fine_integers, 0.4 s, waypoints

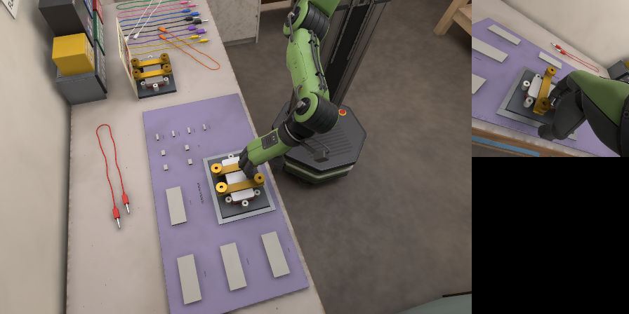R 488 -573 75, 4 4 -100, -19 -98 -5, 46, tips 15 16 124, 21 77 125, 4 77 125, -12 80 122. Base. Camera 795 -738 728, -49 15 -86, 28 96 1
48760,-57271,7503,-30841,2908,-490,4622,1498,1588,12438,2083,7684,12530,396,7737,12500,-1224,7974,12158,0,0,0

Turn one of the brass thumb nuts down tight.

44493,-56631,7238,-31509,3026,159,4637,1507,1632,12439,2096,7661,12563,402,7699,12509,-1240,7749,12150,-1,-1,2
